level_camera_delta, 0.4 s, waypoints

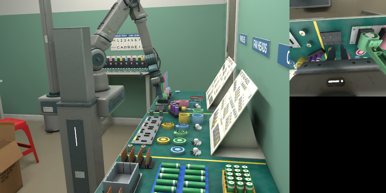R 79 406 1609, 22 98 -4, 16 0 99, 16. Base. Camera 1285, -1 24 97, 100 4 0

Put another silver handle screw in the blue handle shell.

R510551500500500499500 B500500500
